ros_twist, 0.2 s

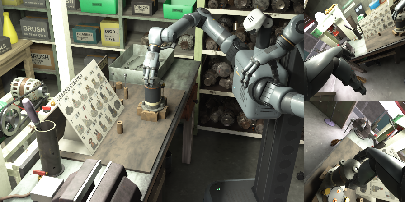R 537 -96 1006, 3 -1 -100, 40 92 1, 72, tips 17 3 124, 28 91 125, 6 92 125, -14 43 56. L 208 422 1249, 0 1 -100, -100 0 0, 96, tips 17 13 122, 29 -106 123, 6 -107 125, -18 -107 121. Base. Camera 676 1584 1848, -7 -87 -49, -100 8 -1

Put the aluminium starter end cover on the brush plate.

right_twist: {linear: {x: 0.000, y: 0.000, z: 0.000}, angular: {x: 0.00, y: 0.00, z: 0.00}}
right_gripper: {position: 0.074}
right_thumb: {thumb_x: -0.009, thumb_y: -0.143, thumb_z: 0.009}
right_index: {index_x: 0.005, index_y: 0.074, index_z: 0.000}
right_middle: {middle_x: 0.000, middle_y: 0.073, middle_z: 0.006}
right_ring: {ring_x: 0.000, ring_y: 0.000, ring_z: 0.000}
left_twist: {linear: {x: 0.000, y: 0.000, z: 0.000}, angular: {x: 0.00, y: 0.00, z: 0.00}}
left_gripper: {position: 0.096}
left_thumb: {thumb_x: 0.000, thumb_y: 0.000, thumb_z: 0.000}
left_index: {index_x: 0.000, index_y: 0.000, index_z: 0.000}
left_middle: {middle_x: 0.000, middle_y: 0.000, middle_z: 0.000}
left_ring: {ring_x: 0.000, ring_y: 0.000, ring_z: 0.000}
cmd_vel: {linear: {x: 0.000, y: 0.000}, angular: {z: 0.00}}
